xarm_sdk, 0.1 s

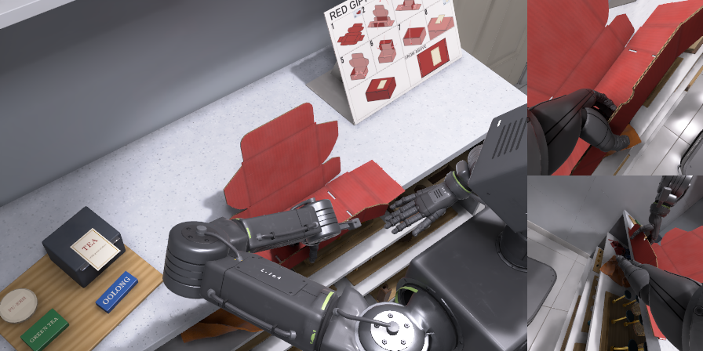R 312 -211 853, 2 7 -100, 34 94 7, 25, tips 47 87 63, 23 120 81, 4 129 86, -14 119 85, -34 103 71. L 405 51 873, -23 5 -97, -94 24 24, 47, tips 12 -17 105, 18 -78 104, 3 -75 105, -10 -74 103, -23 -75 91. Base. Camera -92 536 2021, 49 -36 -79, -59 -81 1
right.set_servo_cartesian([311.8, -210.8, 852.5, 176.1, -0.2, 160.0])
right.set_gripper_position(261)
right.move_thumb(47.0, 87.2, 62.5)
right.move_index(22.8, 120.2, 81.4)
right.move_middle(3.5, 128.9, 85.6)
right.move_ring(-14.5, 119.5, 84.9)
right.move_little(-33.6, 102.9, 71.5)
left.set_servo_cartesian([404.7, 50.7, 873.0, 166.1, -0.4, -104.1])
left.set_gripper_position(499)
left.move_thumb(12.4, -16.5, 104.9)
left.move_index(17.6, -77.7, 104.5)
left.move_middle(3.0, -75.2, 104.7)
left.move_ring(-10.1, -73.8, 102.5)
left.move_little(-23.0, -74.8, 91.4)
base.move(0.0, 0.0, 0.0)

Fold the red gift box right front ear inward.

right.set_servo_cartesian([314.7, -210.6, 851.9, 176.1, -0.2, 160.0])
right.set_gripper_position(259)
right.move_thumb(47.4, 87.0, 62.8)
right.move_index(22.6, 119.9, 81.6)
right.move_middle(3.4, 128.9, 85.7)
right.move_ring(-14.6, 121.8, 81.5)
right.move_little(-33.8, 103.3, 71.2)
left.set_servo_cartesian([401.6, 52.7, 864.0, 164.2, 0.0, -104.1])
left.set_gripper_position(418)
left.move_thumb(14.4, -25.5, 103.9)
left.move_index(17.6, -76.9, 105.2)
left.move_middle(3.0, -75.7, 104.9)
left.move_ring(-10.1, -73.6, 102.5)
left.move_little(-23.1, -74.9, 91.4)
